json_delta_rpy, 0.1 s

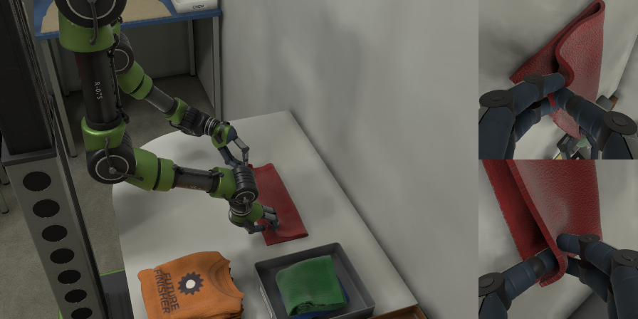R 453 -201 41, 66 8 -75, 75 -16 64, 0, tips 0 -5 141, 12 7 144, -12 6 144. L 464 70 46, 43 -61 -66, 65 -31 70, 0, tips 0 1 144, 12 -3 146, -12 -5 146. Base. Camera 62 -1128 1152, 23 72 -65, 95 -30 0

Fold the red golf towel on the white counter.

{"right": {"position": {"x": 0.0, "y": -0.2, "z": -0.8}}, "left": {"position": {"x": 0.0, "y": 0.0, "z": -0.8}}}
